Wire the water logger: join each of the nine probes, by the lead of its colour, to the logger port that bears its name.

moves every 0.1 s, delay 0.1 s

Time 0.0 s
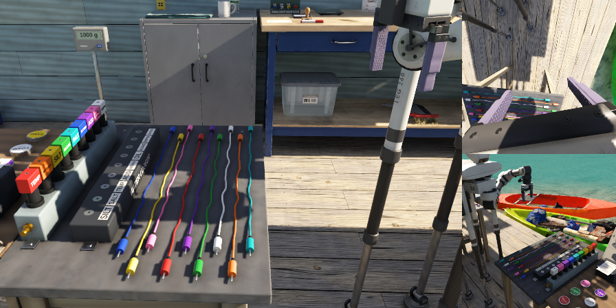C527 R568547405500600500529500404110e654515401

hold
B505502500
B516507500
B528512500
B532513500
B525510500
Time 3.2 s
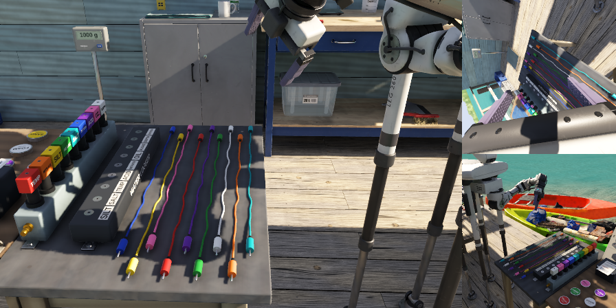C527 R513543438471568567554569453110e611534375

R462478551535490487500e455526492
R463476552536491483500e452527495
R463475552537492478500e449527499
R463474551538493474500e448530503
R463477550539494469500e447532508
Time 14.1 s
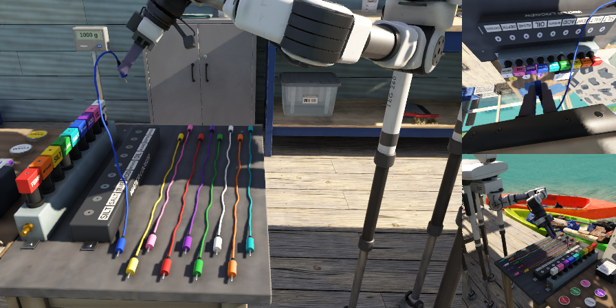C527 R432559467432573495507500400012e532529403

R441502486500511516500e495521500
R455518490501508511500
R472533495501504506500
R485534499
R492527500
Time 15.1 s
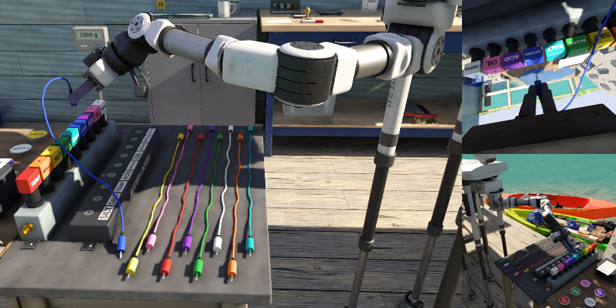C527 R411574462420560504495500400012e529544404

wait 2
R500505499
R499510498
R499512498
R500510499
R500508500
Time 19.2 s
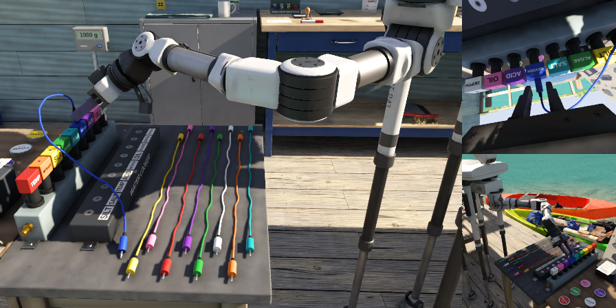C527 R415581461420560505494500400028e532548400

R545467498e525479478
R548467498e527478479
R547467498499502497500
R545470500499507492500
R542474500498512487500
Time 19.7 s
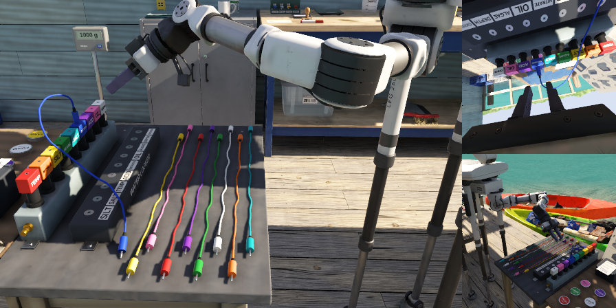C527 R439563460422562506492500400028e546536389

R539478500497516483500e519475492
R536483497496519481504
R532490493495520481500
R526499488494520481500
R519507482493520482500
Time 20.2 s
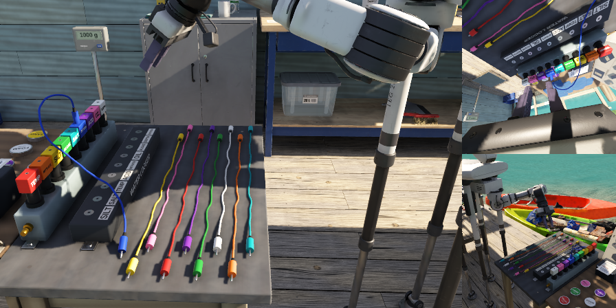C527 R458555458448583521462499408028e553528386

R513515476491519482500
R508523470490519483500e491501505
R504528467489519484500e490500506
R502530465488519486500e489500507
R501530464486519487500
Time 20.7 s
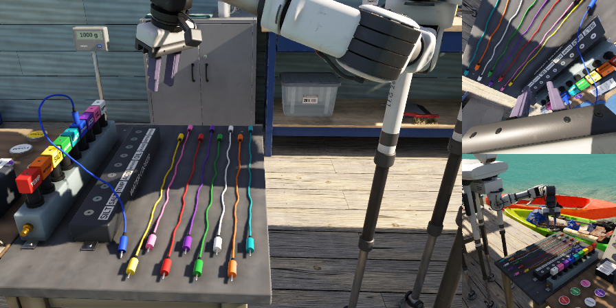C527 R463566443483597516431500427032e548529389

R501529464485519488500
R499529464485518489500
R498528463484518490500e489499508
R496527462483519491500e489496509
R493526463483519492500
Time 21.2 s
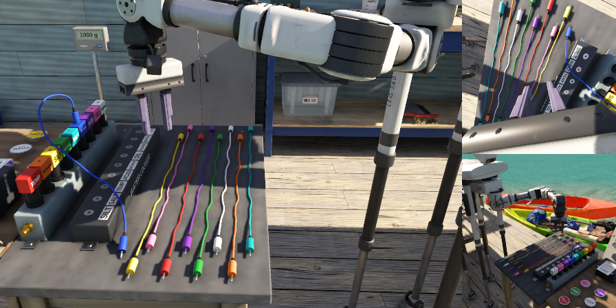C527 R463582423505599489410500456032e542529393

R489525463482518494500
R485523463482518496500
R480520464482519497500
R477518466482519498500e488501510
R477519470484516499500e490502509
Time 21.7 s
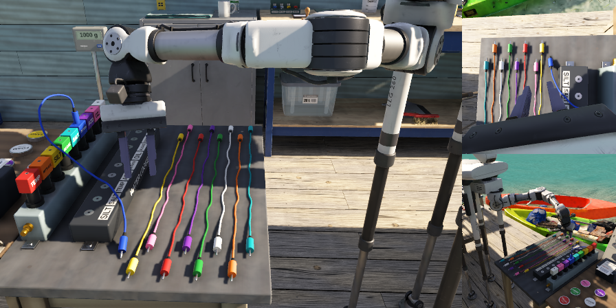C527 R455595403505589455401500490032e536531398

R481520476487513500500
R487519485491509501500
R493515493
R498510498499501501500
hold
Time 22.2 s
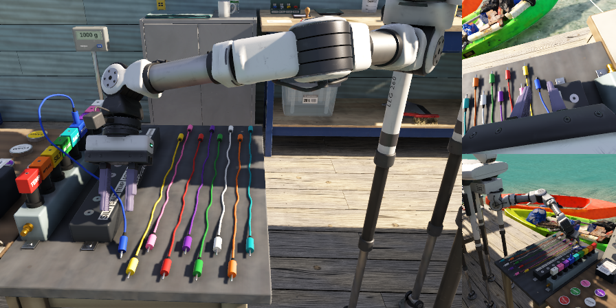C527 R448604394496580440400500507032e533535400

hold
hold
hold
hold
R503502494500498500492
R506505489500496500500
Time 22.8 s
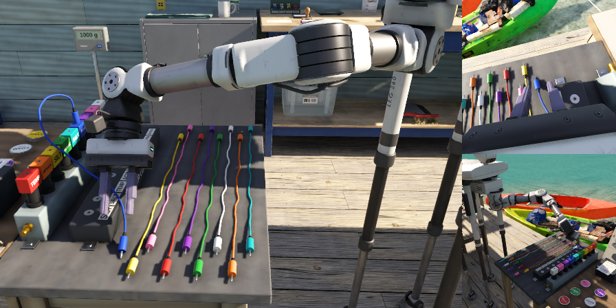C527 R448605393496580440400500506032e534535400

R506510489500495500500
R505515493
R503518496500498500500
R501518498
R499514500
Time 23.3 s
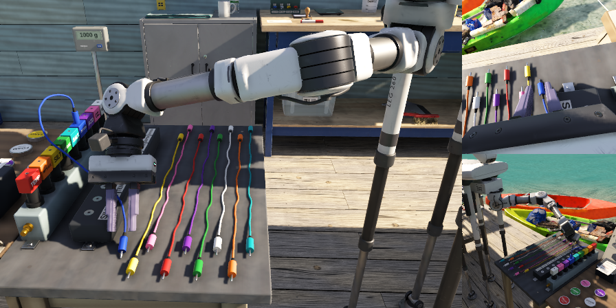C527 R450613389500580440400500500024e534540399

R499509500e498501502
R500504500
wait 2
R500504500500501499488
hold
R500504500500500499500
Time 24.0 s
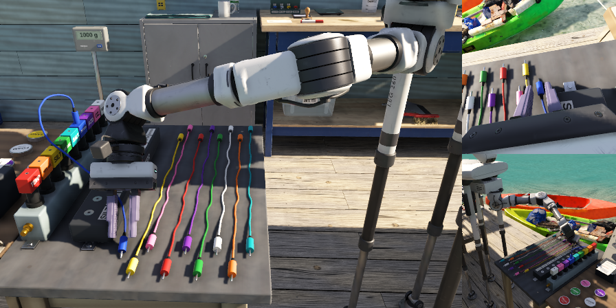C527 R450614389499580440400499501024e534540399

hold
hold
hold
R500501500
R500505500
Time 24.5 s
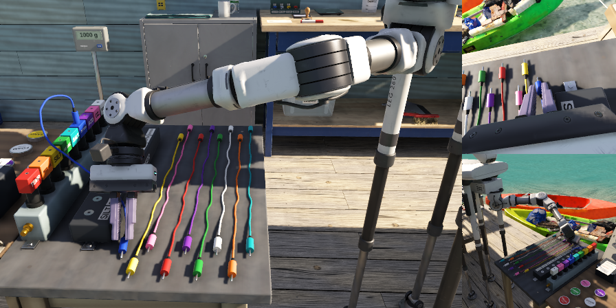C527 R450615389499580440400500500012e533541399

R500508500
R500508500
R500510501
R500512500
R499510500
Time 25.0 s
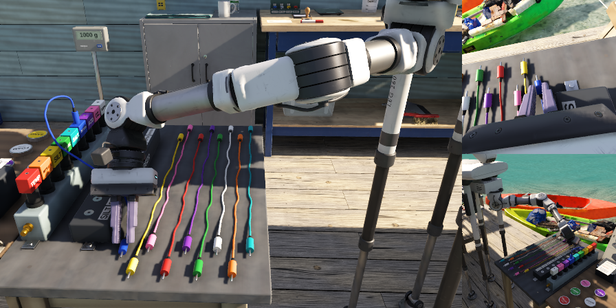C527 R450619389500580440400500500014e533543399

hold
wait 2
R500508500
R500510500
hold
hold
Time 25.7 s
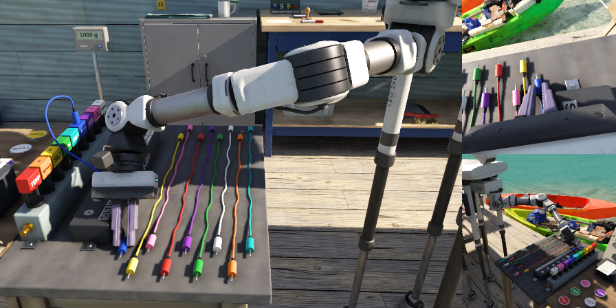C527 R450619389499579439400500500014e532543400

R500510500501500500493
R500510500501500500493
R500510500502500500493
hold
hold
R499510500
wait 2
R500497501
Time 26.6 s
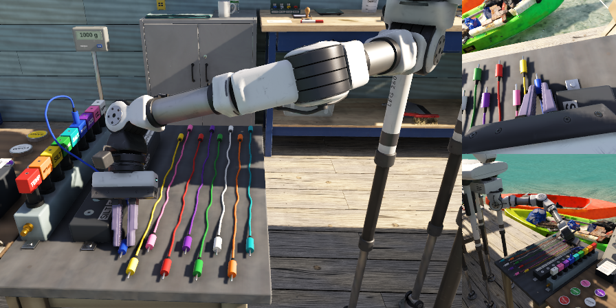C527 R450619389500579439400500500013e532543400

R501484506503498500500
R504473522508492501500
R509471540514486501500e498487503
R510477549517482502500
R509484553518480503500
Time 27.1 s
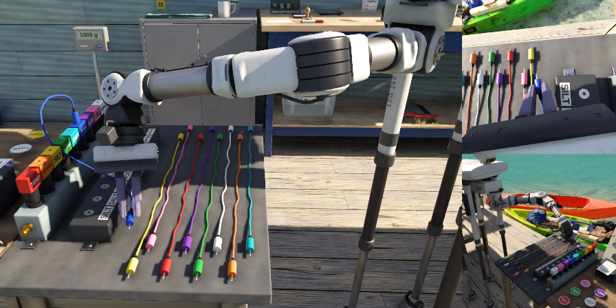C527 R453608404507589456402499482013e533538400

R509487554518480505500
R509486554518480506500e504503496
R509486554517480508500e506502494
R507486554517480509500e508506492
R506487554516480510500e508507492
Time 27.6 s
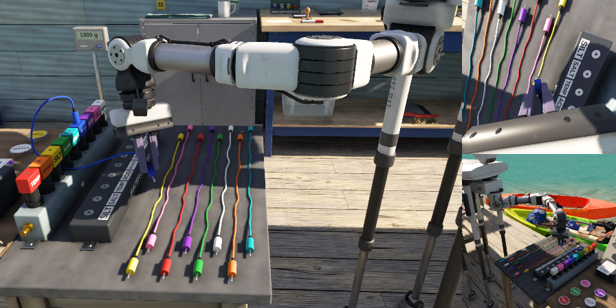C527 R458600433505599490415499447013e535541397

R506486553515480511500
R506486552514480513500
R505485552514480514500
R503485551512480515500e507506494
R501485550511481516500e502503498
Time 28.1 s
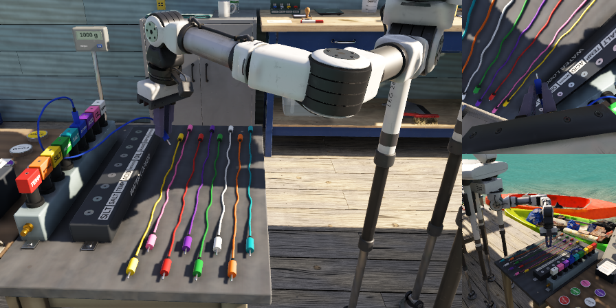C527 R461592461480597513441499419013e539545393

R497486547510481517500e498503501
R492488544509481518500e493503505
R485492539508482519500e488505510
R477492535507482520500e483505515
R468495531506483522500
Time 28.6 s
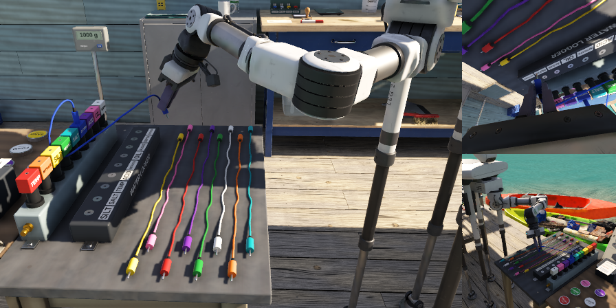C527 R455585484445582515472499404013e534547398

R462499527505484522500
R462510521504487519500
R467520515502490516500
R477523508500494510500e489519517
R487522502500497504500e495512509
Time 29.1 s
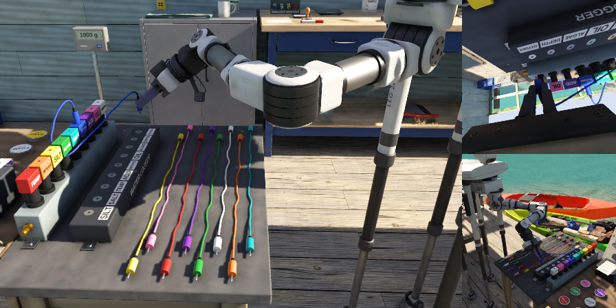C527 R438591495421561505493500400013e524557410

R494516499
R498510499
hold
R500502500
hold
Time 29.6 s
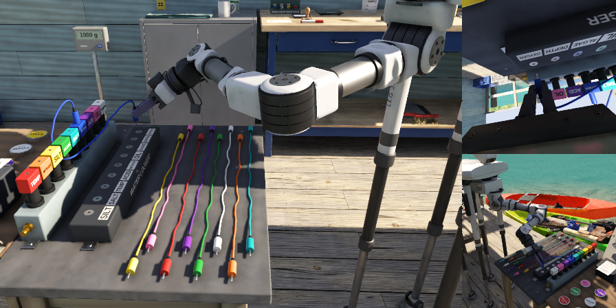C527 R436596495420560505494500400013e524559411

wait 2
R501506500
R502511500
R501511500
R500507500
R500507500
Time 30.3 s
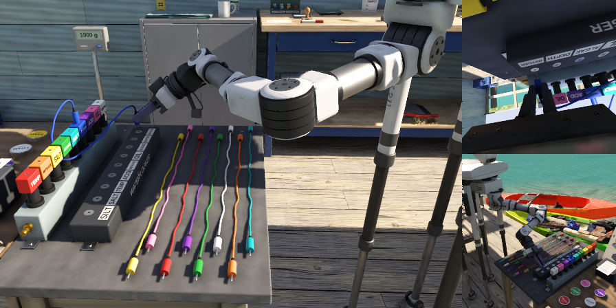C527 R437600495420560505494500400013e524562411

R500507500
R500508500
R500509500e500500500
R499508499e500500500
hold
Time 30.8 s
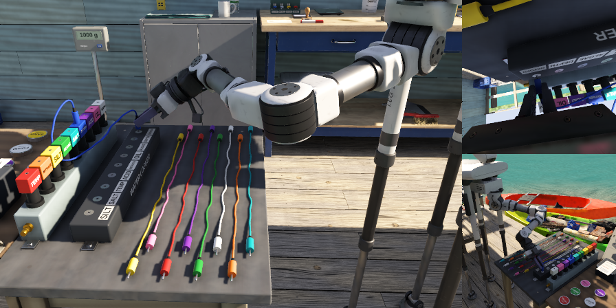C527 R437604495420560505494500400013e524563411

hold
R498507499499499499500
R498512499499499498500
R498514499
R498516499500500497500
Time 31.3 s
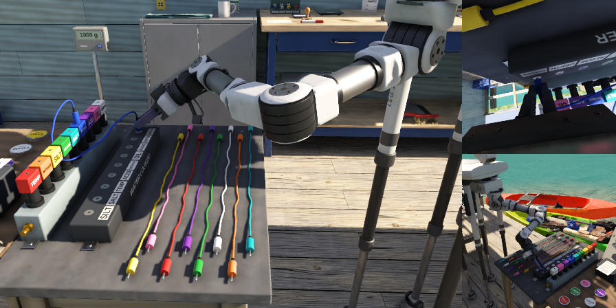C527 R437605495420560504495500400013e524564412

R498514499
R498515499
R498515499499500496500
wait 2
R498510499500500497500
R498506499500500498500
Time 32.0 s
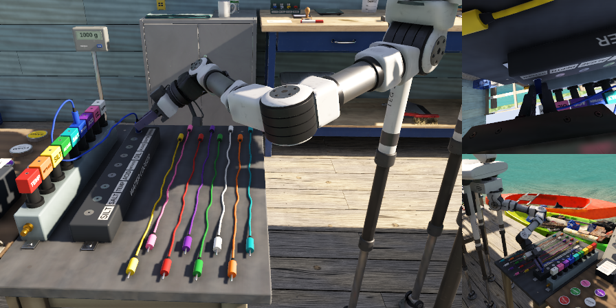C527 R437605495420560505494500400013e525565412

R499502499499500499500e499496500
R499500499499499500500e499494499
R499499499e499497500
R499499499500500500500
hold
